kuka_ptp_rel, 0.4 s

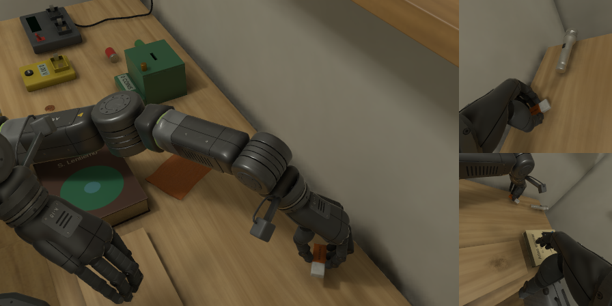R joints 139 11 -72 94 -99 107 -100, 515 29 159, -1 0 -100, 100 0 -1, 96, tips 15 -12 123, 21 106 124, 4 106 125, -13 107 122, -28 104 102. L joints 126 19 -91 41 79 -68 28, 817 208 48, 3 0 -100, -100 -6 -3, 18, tips 15 -30 123, 21 -62 125, 4 -63 125, -13 -63 122, -28 -61 109. Torso joints 68. Camera 796 -258 726, -20 69 -70, 96 28 0

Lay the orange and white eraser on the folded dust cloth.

R: PTP_REL {A1 0.09, A2 0.02, A3 0.06, A4 -0.05, A5 0.03, A6 0.04, A7 -0.05}
L: PTP_REL {A1 4.80, A2 15.51, A3 -3.01, A4 23.57, A5 1.14, A6 -2.46, A7 6.71}
L: GRIP(3.1)
